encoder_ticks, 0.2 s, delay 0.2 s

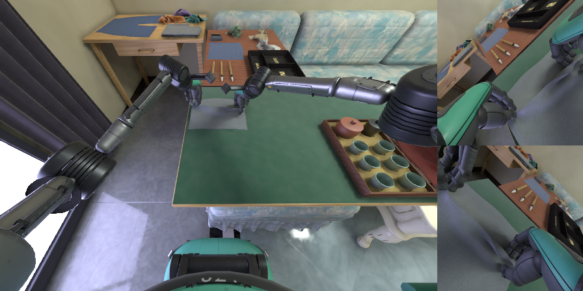R joints 100 25 -109 69 -114 43 -130, 692 -92 776, 0 0 -100, 98 17 0, 20, tips 15 28 124, 21 65 125, 4 63 126, -12 64 122, -27 65 110. L joints 65 17 -42 74 29 -72 24, 687 91 815, 0 0 -100, -98 17 0, 0, tips 16 -47 124, 21 -58 126, 4 -55 125, -13 -50 122, -28 -53 110. Torso joints 180. Base. Head 0 42. Camera 170 0 1214, 59 0 -81, 0 -100 0
3189,2332,808,2837,755,2534,574,20,15,28,124,21,65,125,4,63,126,-12,64,122,-27,65,110,2783,2240,1568,2885,2381,1224,2322,0,16,-47,124,21,-58,126,4,-55,125,-13,-50,122,-28,-53,110,180,0,0,2048,2048,2526

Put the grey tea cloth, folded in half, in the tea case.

3189,2332,808,2837,755,2534,574,8,15,34,124,21,57,125,4,54,126,-12,56,122,-28,56,110,2783,2240,1568,2885,2381,1224,2322,0,18,-66,116,20,-47,122,5,-49,123,-13,-50,122,-28,-53,110,180,0,0,2048,2049,2526
